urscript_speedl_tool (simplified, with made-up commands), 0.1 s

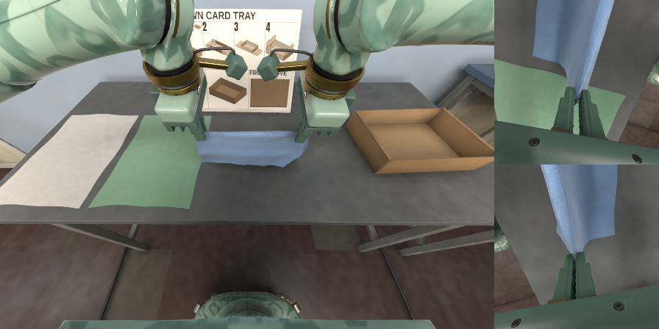R 111 243 249, 0 99 17, 2 -17 99, 2. L -98 242 257, 0 99 17, -4 17 -98, 8. Base. Head 0 54. Camera 398, 0 81 58, 100 0 0

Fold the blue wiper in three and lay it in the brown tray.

right: speedl(in_tool([0.011, 0.082, -0.107, -0.14, 0.01, -0.04]), a=5)
right: rq_move(255)
left: speedl(in_tool([-0.012, -0.072, -0.110, 0.16, -0.01, -0.03]), a=5)
left: rq_move(245)
set_base([0.000, 0.000, 0.00])
set_head([0.00, 0.00])
